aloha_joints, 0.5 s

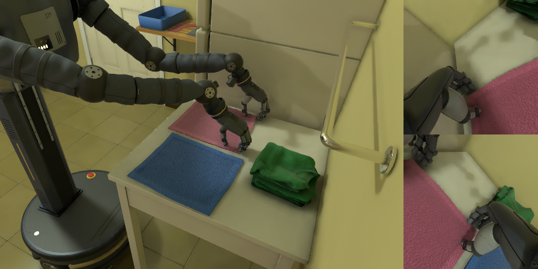R joints 69 -14 -79 27 43 -49 40, 705 98 819, 1 -1 -100, 98 21 0, 34, tips 15 22 124, 21 71 125, 4 71 125, -13 72 121, -27 74 109. L joints 47 11 -5 53 12 -63 -2, 733 299 817, 0 1 -100, -100 -3 0, 40, tips 15 -18 124, 21 -73 126, 4 -74 125, -13 -73 122, -28 -74 109. Torso joints 685. Base. Camera 833 -635 1422, -25 75 -61, 94 34 4
[0.816, 0.199, -0.082, 0.930, 0.211, -1.095, -0.032, 0.42, 0.015, -0.018, 0.124, 0.021, -0.073, 0.126, 0.004, -0.074, 0.125, -0.013, -0.073, 0.122, -0.028, -0.074, 0.109, 1.212, -0.249, -1.378, 0.473, 0.746, -0.851, 0.705, 0.36, 0.015, 0.022, 0.124, 0.021, 0.071, 0.125, 0.004, 0.071, 0.125, -0.013, 0.072, 0.121, -0.027, 0.074, 0.109, 0.685, 0.000, 0.000, 0.000]

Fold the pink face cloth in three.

[0.813, 0.204, -0.080, 0.971, 0.212, -1.132, -0.027, 0.36, 0.015, -0.020, 0.124, 0.021, -0.071, 0.125, 0.005, -0.073, 0.125, -0.013, -0.070, 0.122, -0.028, -0.072, 0.109, 1.222, -0.214, -1.377, 0.556, 0.735, -0.897, 0.736, 0.38, 0.015, 0.021, 0.124, 0.021, 0.072, 0.125, 0.004, 0.073, 0.125, -0.013, 0.074, 0.121, -0.028, 0.075, 0.109, 0.685, 0.000, 0.000, 0.000]
